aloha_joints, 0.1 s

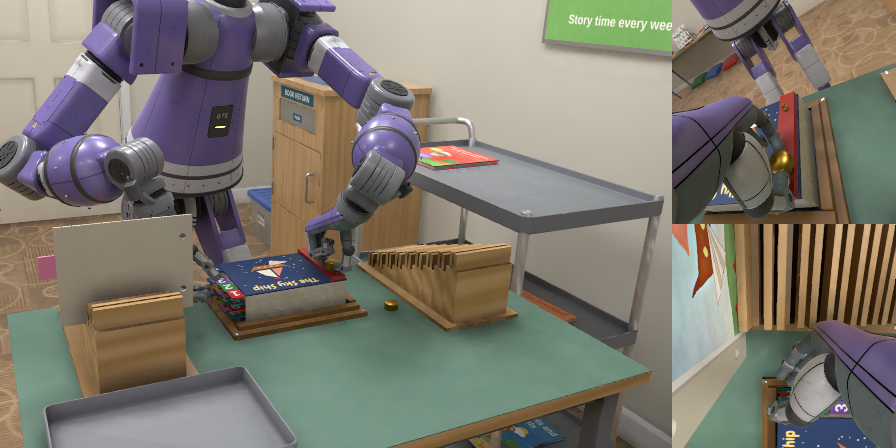R joints 7 40 6 126 50 -84 159, 392 -256 93, 66 57 -50, -38 -32 -87, 27, tips 15 26 124, 21 68 125, 4 68 125, -12 69 122. L joints 89 4 -87 56 101 -98 -121, 427 -17 73, 0 1 -100, 99 11 0, 10, tips 12 -30 106, 19 -64 108, 7 -44 63, -10 -42 56. Torso joints 457. Base. Camera 1275 -801 538, -70 65 -31, 67 74 4
[1.558, 0.069, -1.521, 0.974, 1.759, -1.706, -2.120, 0.10, 0.012, -0.030, 0.106, 0.019, -0.064, 0.108, 0.007, -0.044, 0.063, -0.010, -0.042, 0.056, 0.123, 0.690, 0.102, 2.197, 0.871, -1.462, 2.769, 0.28, 0.015, 0.026, 0.124, 0.021, 0.068, 0.125, 0.004, 0.068, 0.125, -0.012, 0.069, 0.122, 0.457, 0.000, 0.000, 0.000]

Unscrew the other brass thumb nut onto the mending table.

[1.532, 0.140, -1.478, 1.046, 1.784, -1.603, -1.921, 0.00, 0.021, -0.054, 0.092, 0.023, -0.040, 0.091, 0.007, -0.045, 0.063, -0.010, -0.042, 0.056, 0.123, 0.690, 0.102, 2.195, 0.872, -1.461, 2.768, 0.29, 0.015, 0.026, 0.124, 0.021, 0.069, 0.125, 0.004, 0.068, 0.125, -0.012, 0.069, 0.122, 0.457, 0.000, 0.000, 0.000]
